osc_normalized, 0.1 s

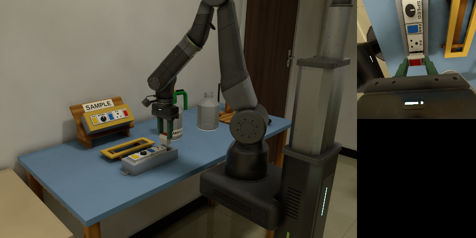R 387 91 106, 0 0 -100, 100 1 0, 43. Base. Camera -470 839 548, 68 -66 -32, -69 -72 1

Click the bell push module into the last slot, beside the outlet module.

[0.000, -0.001, -0.014, 0.000, 0.000, 0.000, 0.40, 0.000, 0.000, 0.000]
